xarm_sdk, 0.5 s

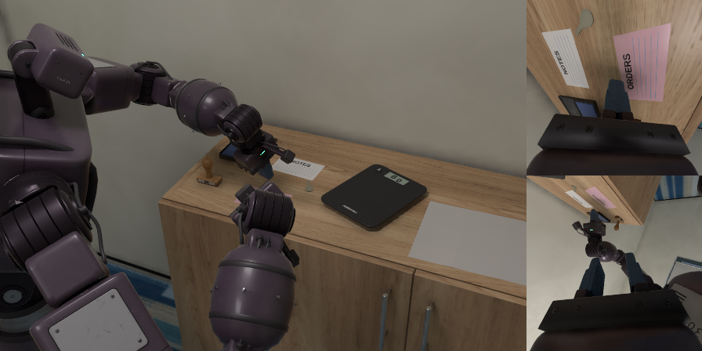R 488 -126 227, 11 84 -52, -86 -18 -47, 36. L 616 214 60, 32 15 -94, -85 -39 -35, 0. Camera 232 -1045 940, 24 79 -56, 95 -32 -5
right.set_servo_cartesian([487.8, -126.1, 227.1, -138.1, 45.2, -45.8])
right.set_gripper_position(326)
left.set_servo_cartesian([615.7, 214.1, 60.2, -159.6, 0.1, -65.2])
left.set_gripper_position(0)

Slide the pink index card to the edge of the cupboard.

right.set_servo_cartesian([500.8, -70.5, 151.4, -123.2, 25.9, -37.1])
left.set_servo_cartesian([615.9, 214.0, 60.2, -159.7, 0.1, -65.2])
left.set_gripper_position(3)
